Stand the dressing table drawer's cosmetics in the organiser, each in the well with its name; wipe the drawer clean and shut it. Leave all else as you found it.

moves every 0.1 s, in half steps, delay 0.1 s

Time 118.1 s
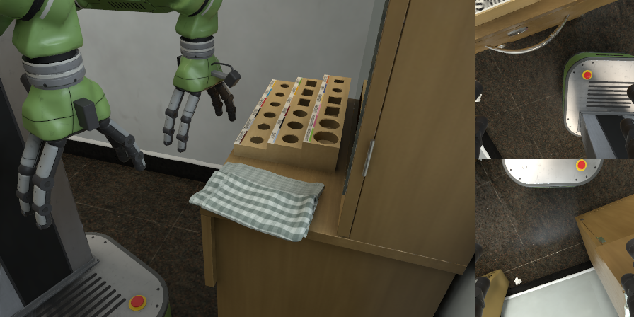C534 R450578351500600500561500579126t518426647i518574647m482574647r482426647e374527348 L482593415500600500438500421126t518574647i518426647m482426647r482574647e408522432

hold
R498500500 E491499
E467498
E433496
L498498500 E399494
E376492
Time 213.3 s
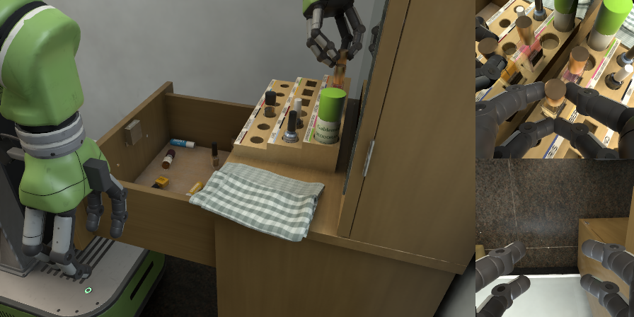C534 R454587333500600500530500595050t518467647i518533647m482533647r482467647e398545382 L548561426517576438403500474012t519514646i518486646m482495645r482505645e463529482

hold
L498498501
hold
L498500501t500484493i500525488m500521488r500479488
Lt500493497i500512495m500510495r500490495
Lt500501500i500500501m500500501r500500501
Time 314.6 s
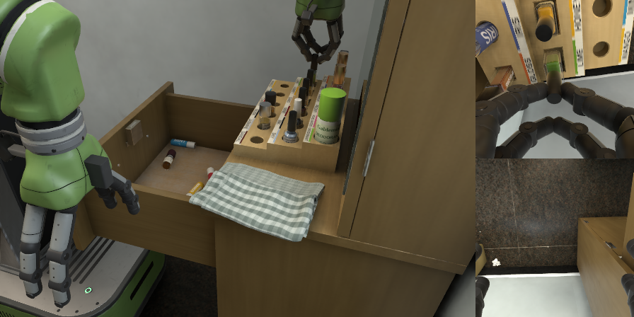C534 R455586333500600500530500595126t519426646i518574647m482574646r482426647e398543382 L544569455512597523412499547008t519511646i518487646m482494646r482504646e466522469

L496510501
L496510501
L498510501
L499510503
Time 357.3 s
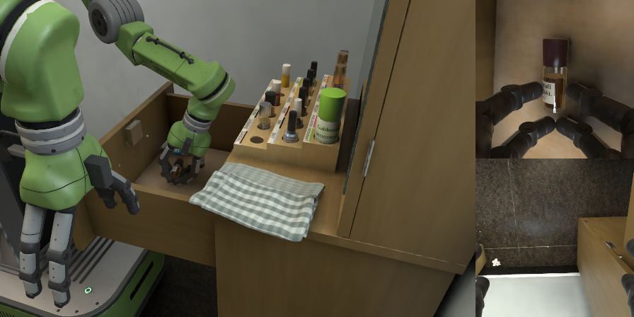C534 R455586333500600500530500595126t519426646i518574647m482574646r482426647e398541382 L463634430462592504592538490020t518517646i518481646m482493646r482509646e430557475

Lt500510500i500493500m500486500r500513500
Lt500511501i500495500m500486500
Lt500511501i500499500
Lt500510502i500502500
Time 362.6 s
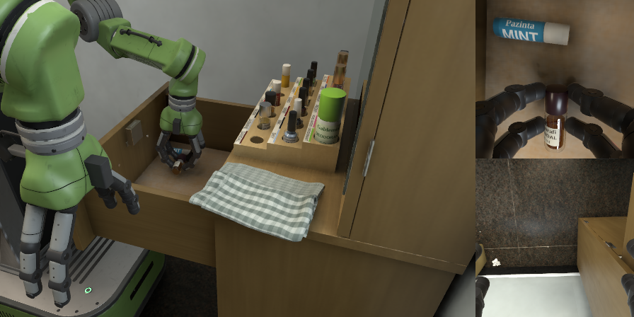C534 R455586333500600500530500595126t519426646i518574647m482574646r482426647e398541382 L466629439490599501598510485016t518517646i518485646m482485646r482518646e414560489

L545422482512538458500
L539430484515540455500
L536434482520542452500
L536436482523542453500
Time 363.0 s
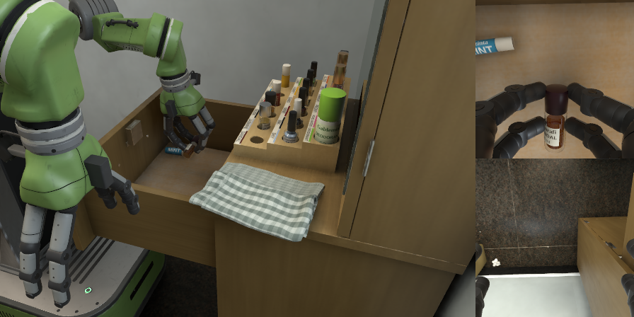C534 R455586333500600500530500595126t519426646i518574647m482574646r482426647e398541382 L476614435521597509590485459016t518517646i518485646m482485646r482518646e413559488

L538434480527540452500
L541428477529536453500
L543420470531534452500
L545418465533532452500
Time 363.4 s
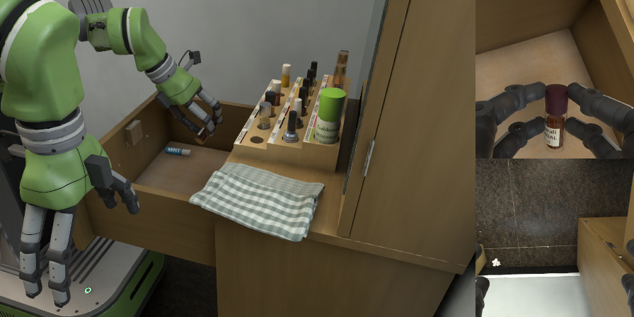C534 R455586333500600500530500595126t519426646i518574647m482574646r482426647e398541382 L485599431555582516566469432016t518517646i518485646m482485646r482518646e412560487

L545420456535528451500
L541426449539524452500
L533436444541522451500
L529446438541520451500
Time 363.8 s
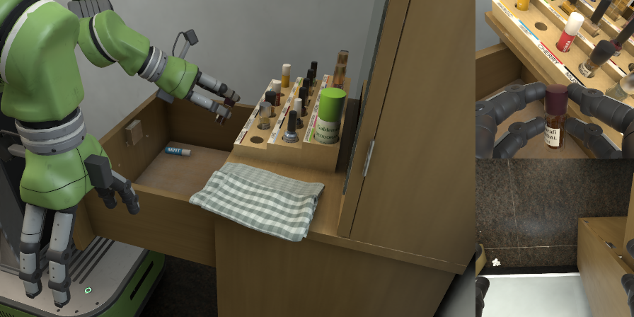C534 R455586333500600500530500595126t519426646i518574647m482574646r482426647e398541382 L496581420585549522538474411016t518517646i518485646m482485646r482518646e414560477

L525460433543516451500
L526472429544512453500t500489496i500513495m500514495
L531488425539510458500
L536502428531506465500
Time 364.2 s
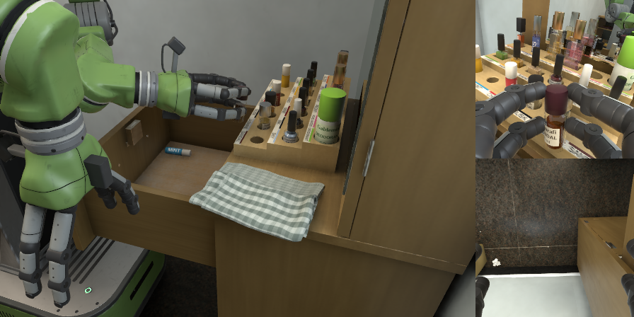C534 R455586333500600500530500595126t519426646i518574647m482574646r482426647e398541382 L502573407596516523525491404016t518517646i518485646m482485646r482518646e417558467

L531510446521504479500
L523512467510502491500
L513510488
hold
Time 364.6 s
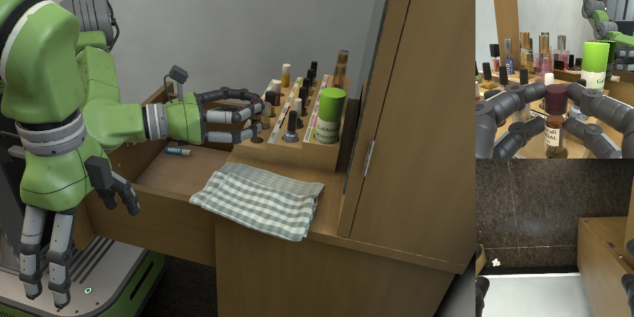C534 R455586332500600500530500595126t519426646i518574647m482574646r482426647e398541382 L508575396597499523523501403016t518517646i518485646m482485646r482517646e422553453

hold
hold
hold
hold
L499502503
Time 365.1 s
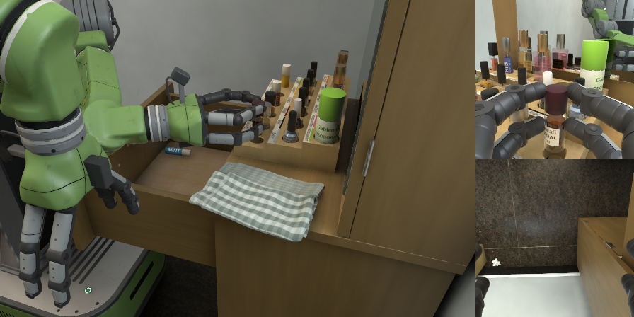C534 R455586333500600500530500595126t519426646i518574647m482574646r482426647e398541382 L508575396597500522522500403016t518517646i518485646m482485646r482517646e422553452

L499506503
L499510503
L501510502
L501510502e502506499
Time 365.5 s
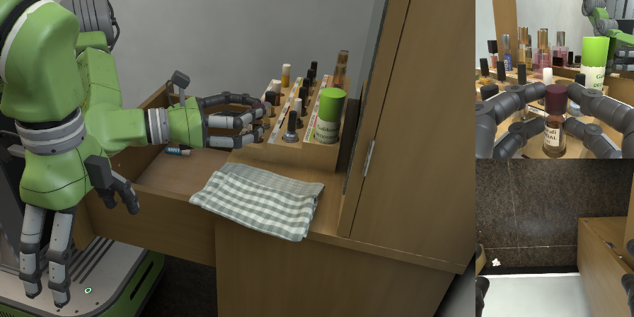C534 R455586333500600500530500595126t519426646i518574647m482574646r482426647e398541382 L508577396597500522522500403016t518517646i518485646m482485646r482517646e422553452

L499510503
L499510503
L499508503
L499510503
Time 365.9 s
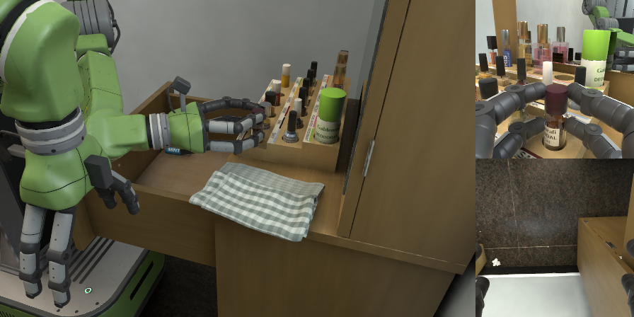C534 R455586333500600500530500595126t519426646i518574647m482574646r482426647e398542382 L508579396597500522522500403016t518517646i518485646m482485646r482517646e423554451

L499512503
L499508503
L499504503
hold
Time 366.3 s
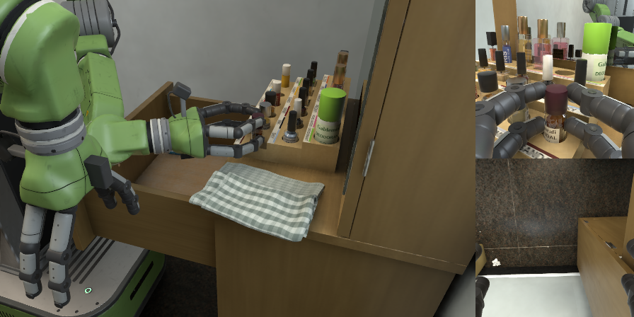C534 R455586333500600500530500595126t519426646i518574647m482574646r482426647e398542382 L508581396597500522522500403016t518517646i518485646m482485646r482517646e423553450

hold
Lm500513495
Lt500495498i500506498m500506498r500492497
Lt500501500i500500501m500500501r500500501
Li500499500m500499500r500501500
Lt500502500i500499500m500499500r500502500
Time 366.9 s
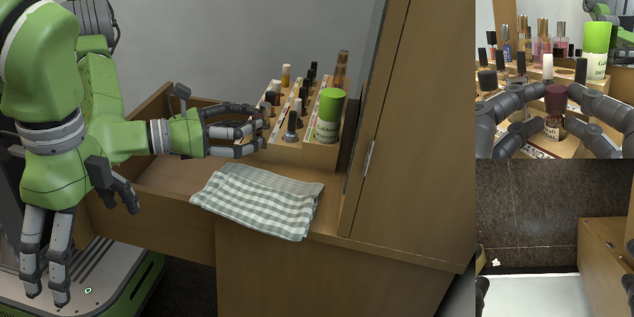C534 R455586333500600500530500595126t519426646i518574647m482574646r482426647e398542382 L508582396597500522522500403019t518518646i518483647m482483647r482518647e423553450

Lt500502500i500498499m500498499r500502499
Lt500502500r500502500
Li500498500m500497500r500502500
Lm500498500r500501500
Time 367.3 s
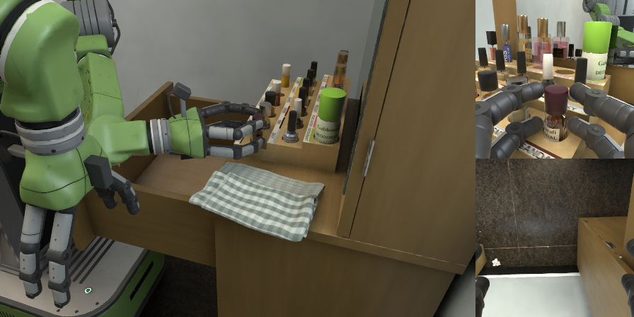C534 R455586333500600500530500595126t519426646i518574647m482574646r482426647e398542382 L508582396597500522522500403024t518521646i518481646m482481646r482521646e423553450

Li500499500m500499500
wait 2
L481486500
L465474501493500498500
L457478522471500494500i500498500m500498500
L459494549446500490500t500501500i500497500r500501500
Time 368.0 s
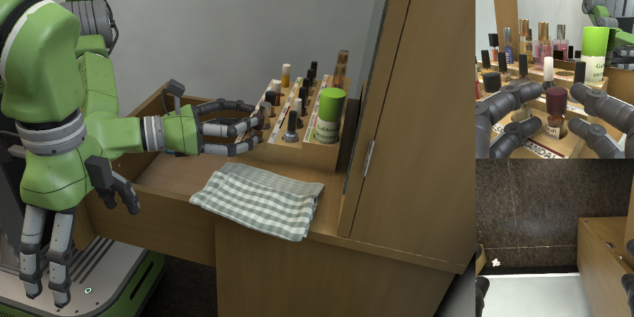C534 R455586332500600500530500595126t519426646i518574647m482574646r482426647e398542382 L504579396598500522522498403024t518521646i518481646m482480646r482521646e421554452

L465502561435498487500
L474502563431496488500
L479502561432496490500m500499500
L481502560432494490500
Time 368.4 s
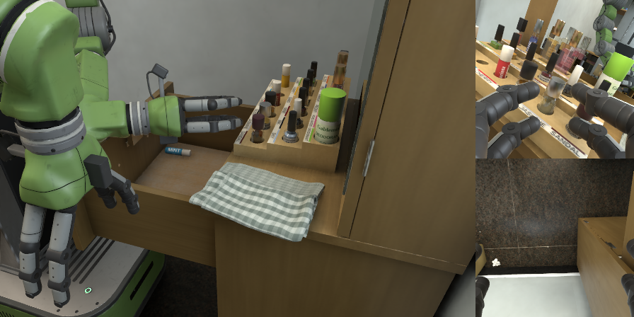C534 R455586333500600500530500595126t519426646i518574647m482574646r482426647e398542382 L497579407597503522521457412028t518522646i518478646m482479646r482522646e416561465

L483504558432492490500
L483504558432492492500
L482506556433492494500
L482508556432490496500
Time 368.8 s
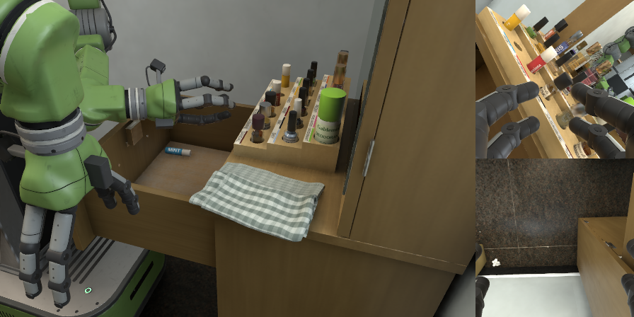C534 R455586333500600500530500595126t519426646i518574647m482574646r482426647e398542382 L494580418597508523520420444028t518522646i518478646m482478646r482522646e412564477

L481510552432486498500
L480512550434484502500
L478514545435482506500
L478516543433480508500
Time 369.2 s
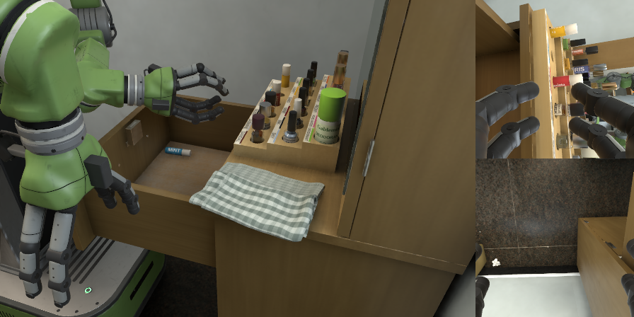C534 R455586333500600500530500595126t519426646i518574647m482574646r482426647e398542382 L490583429595519525522403490028t518522646i518478646m482478646r482522646e409566488

L477520539437476512500
L477522534437472514500
L478524530440470517500
L477528528441468519500
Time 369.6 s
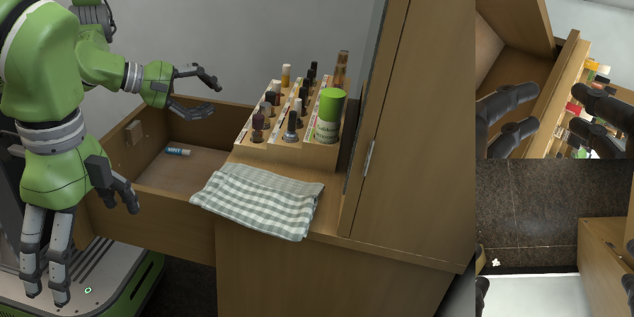C534 R455586333500600500530500595126t519426646i518574647m482574646r482426647e398542382 L484588438587541526527414544028t518522646i518478646m482478646r482522646e407565496

L476528524443466520500
L477528522446462521500
L479530519448460523500
L481530519450458522500
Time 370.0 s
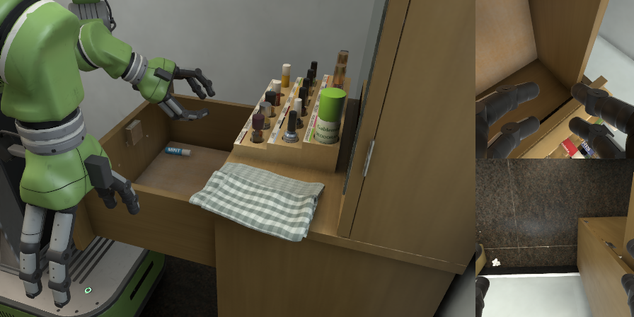C534 R455586333500600500530500595126t519426646i518574647m482574646r482426647e398542382 L480594442575561525523439576028t518522646i518478646m482478646r482522646e406565498

L483530518452454521500
L483528518456452520500
L484528516458450520500
L485528517460446521500
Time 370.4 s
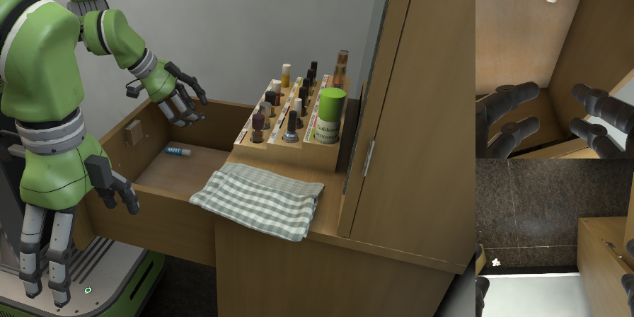C534 R455586333500600500530500595126t519426646i518574647m482574646r482426647e398542382 L476601445557579522501472596028t518522646i518478646m482478646r482522646e405564499

L486526517462444520500
L487528519466444519500
L488528516468442518500
L486528517472440519500
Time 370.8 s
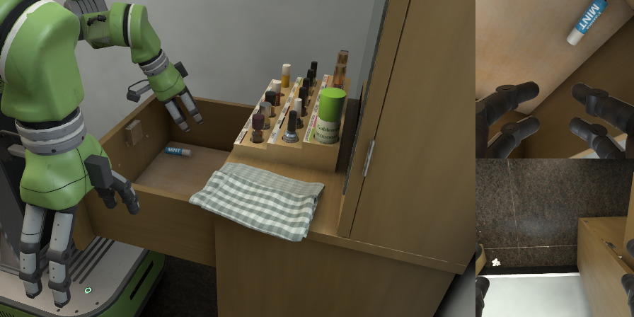C534 R455586333500600500530500595126t519426646i518574647m482574646r482426647e398542382 L472607449537591518465496594028t518522646i518478646m482478646r482522646e404563499

L486528517474438519500
L486530517479438519500
L486532517481438519500
L486534515483438520500
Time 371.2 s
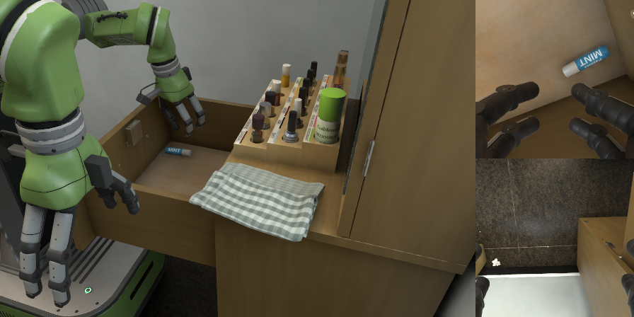C534 R455586333500600500530500595126t519426646i518574647m482574646r482426647e398542382 L469614452517598512428504569028t518522646i518478646m482478646r482522646e404562498

L481538514487440519500
L480540510491446518500
L479538507495462512500e498506501
L482530502496478508500e496508501
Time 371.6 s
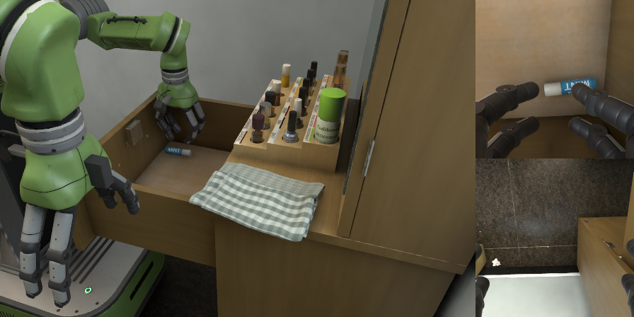C534 R455586333500600500530500595126t519426646i518574647m482574646r482426647e398542382 L465622454500600506406498533028t518522646i518478646m482478646r482522646e404562497

L488516502e497506503
Le498500501
L498500501
hold
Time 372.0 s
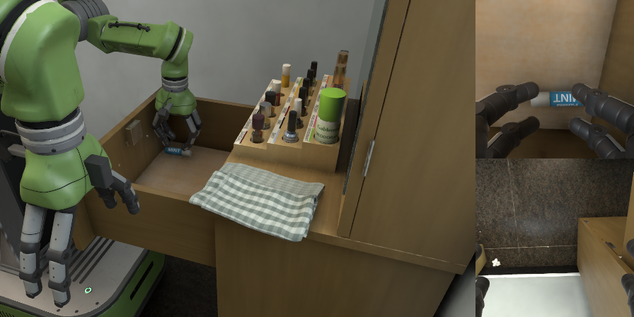C534 R455586333500600500530500595126t519426646i518574647m482574646r482426647e398542382 L463626454496600504403495524028t518522646i518478646m482478646r482522646e403563497

L499502503t500498500i500501500m500502500r500498500
L502512508t500496500i500504500m500504500r500496500
L502522514
L502528512t500496500m500504500r500496500
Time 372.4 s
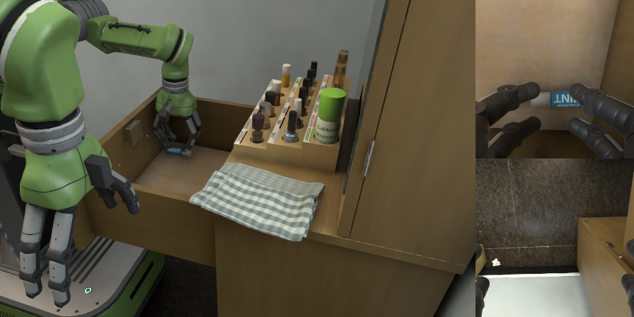C534 R455586333500600500530500595126t519426646i518574647m482574646r482426647e398542382 L463628455496600504403495524024t518519646i518480646m482480646r482520646e403563497

L500530506t500496500i500504500m500504500r500496500
L500522494t500496500r500496500
L499514484i500504500m500503500
L499506469m500503499r500497499
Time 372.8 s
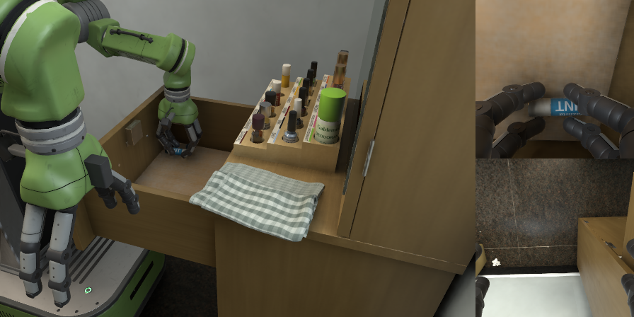C534 R455586333500600500530500595126t519426646i518574647m482574646r482426647e398542382 L463633455496600504403495524015t518515646i518484646m482484646r482515646e403564497

L499498463t500495498i500507497m500508497r500492497
L499478469500500500500t500491497i500513495m500513495r500486495
L499460484t500490496i500514494m500514495r500486494
L500456494i500510496r500490496
